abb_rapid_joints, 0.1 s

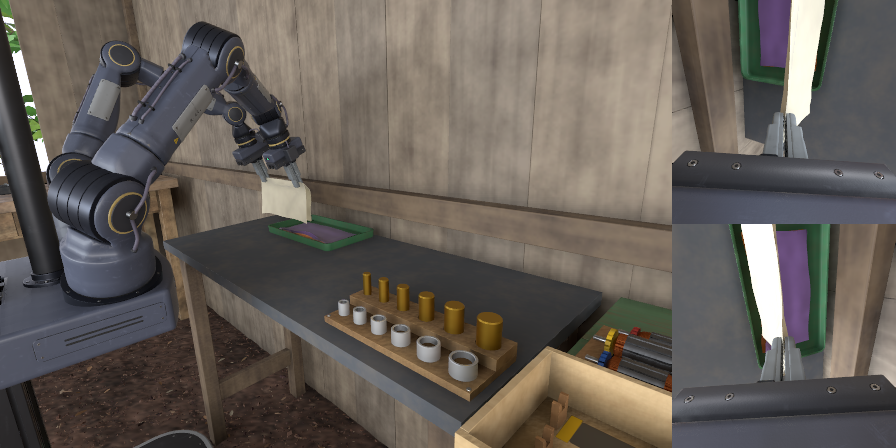R joints -27 52 10 70 -43 57 -39, 591 56 183, 37 1 -93, 93 4 37, 2. L joints 0 29 2 90 -32 43 -70, 583 242 184, 37 1 -93, -93 -3 -37, 2. Torso joints 502. Base. Camera -17 -922 359, 58 77 -26, 79 -61 -6
T_ROB_R: MoveAbsJ [-27.4,52.3,9.8,70.0,-43.4,57.1,-39.1], vmax, fine, tool0;
T_ROB_R: g_MoveTo 2.3;
T_ROB_L: MoveAbsJ [-0.1,29.2,2.3,89.7,-31.7,42.9,-70.0], vmax, fine, tool0;
T_ROB_L: g_MoveTo 2.2;
Set_torso [501.9];
Set_base [0.0,0.0,0.0];

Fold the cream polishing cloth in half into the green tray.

T_ROB_R: MoveAbsJ [-26.2,52.1,8.6,70.3,-45.3,53.8,-39.4], vmax, fine, tool0;
T_ROB_R: g_MoveTo 0.0;
T_ROB_L: MoveAbsJ [-2.0,31.5,1.6,87.9,-33.3,40.6,-67.4], vmax, fine, tool0;
T_ROB_L: g_MoveTo 0.0;
Set_base [0.0,-0.2,0.0];
